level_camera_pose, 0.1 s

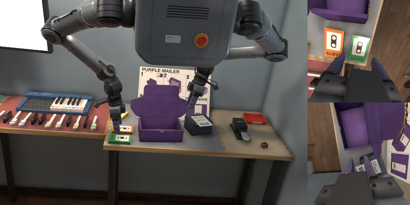R 235 654 1449, -25 97 -3, -10 0 99, 32. L -119 755 1355, 14 99 0, 1 0 -100, 81. Base. Camera 835, 3 41 91, 100 -8 0
R559663612475597497490500599032 L470689589514599500501500400081 B500500500

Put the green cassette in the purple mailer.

R564660621461592496490501599029
